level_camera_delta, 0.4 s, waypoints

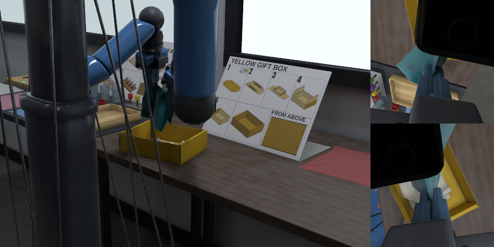R -40 370 1483, -25 84 49, 69 -20 69, 6. L -103 338 1537, -2 95 30, -70 20 -69, 3. Base. Camera 553, 0 29 96, 100 -1 0

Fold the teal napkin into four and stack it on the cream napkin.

R497507501514511518501 L509492501515510517501 B500500500
